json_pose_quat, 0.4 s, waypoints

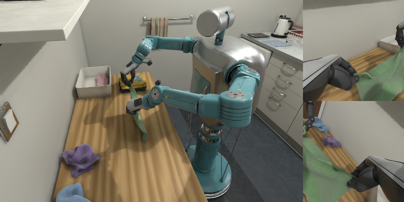R 537 -119 235, 1 0 -100, 99 14 1, 0, tips 15 38 125, 21 48 125, 5 48 125. L 536 123 217, -6 -49 -87, -99 13 -1, 0, tips 19 -47 121, 21 -58 125, 5 -51 122. Base. Camera 625 849 772, -19 -81 -56, -97 22 0
{"right": {"position": [0.537, -0.119, 0.235], "rotation": [0.001, 0.654, 0.756, 0.003], "gripper": 0.000, "thumb": [0.015, 0.038, 0.125], "index": [0.021, 0.048, 0.125], "middle": [0.005, 0.048, 0.125]}, "left": {"position": [0.536, 0.123, 0.217], "rotation": [0.190, 0.636, -0.728, 0.174], "gripper": 0.000, "thumb": [0.019, -0.047, 0.121], "index": [0.021, -0.058, 0.125], "middle": [0.005, -0.051, 0.122]}, "base": [0.000, 0.000, 0.000]}

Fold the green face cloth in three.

{"right": {"position": [0.567, -0.121, 0.215], "thumb": [0.021, 0.079, 0.102], "index": [0.018, 0.022, 0.110], "middle": [0.005, 0.035, 0.118]}, "left": {"position": [0.566, 0.121, 0.197], "rotation": [0.189, 0.636, -0.728, 0.175], "thumb": [0.021, -0.074, 0.104], "index": [0.020, -0.033, 0.113], "middle": [0.005, -0.044, 0.118]}}
